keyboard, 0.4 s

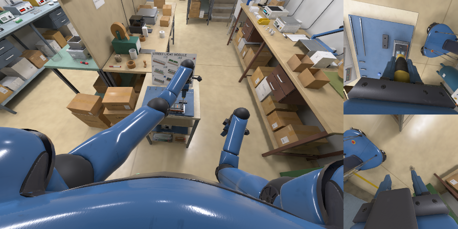R 376 747 333, 0 100 0, 64 0 77, 56. L 89 623 574, 0 100 0, -13 0 -99, 30. Base. Camera 845, 0 84 54, 100 0 0

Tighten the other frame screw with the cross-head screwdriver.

L> f1 s1 q48 x29
